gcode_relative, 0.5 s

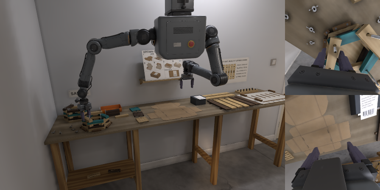R 263 -184 229, 0 0 -100, 0 -100 0, 94. L 96 717 88, 0 0 -100, 60 -80 0, 42. Base. Camera -1219 447 620, 95 -14 -28, -15 -99 -5

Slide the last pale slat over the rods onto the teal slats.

T2 G91 G1 X3.0 Y-4.4 Z46.2 A-0.2 B0.0 C0.7 S42.0
